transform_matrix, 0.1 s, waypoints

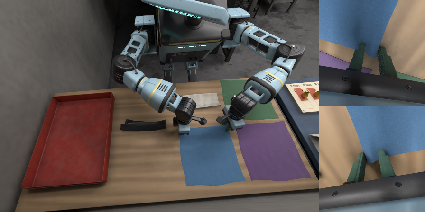R 585 -104 863, 4 0 -100, 100 -7 4, 26. L 584 127 863, 5 0 -100, -99 -9 -5, 27. Base. Camera 863 -209 1597, -51 0 -86, 7 100 -4
right matrix: 0.065 0.997 0.040 0.585 0.998 -0.065 0.002 -0.104 0.005 0.040 -0.999 0.863; gripper: 0.026
left matrix: 0.092 -0.995 0.048 0.584 -0.996 -0.092 -0.003 0.127 0.007 -0.048 -0.999 0.863; gripper: 0.027
base: 0.000 0.000 0.000

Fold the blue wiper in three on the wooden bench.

right matrix: 0.054 0.998 0.035 0.585 0.999 -0.054 -0.006 -0.104 -0.004 0.036 -0.999 0.861; gripper: 0.022
left matrix: 0.085 -0.995 0.043 0.585 -0.996 -0.085 -0.001 0.127 0.004 -0.043 -0.999 0.861; gripper: 0.023
base: 0.000 0.001 0.000
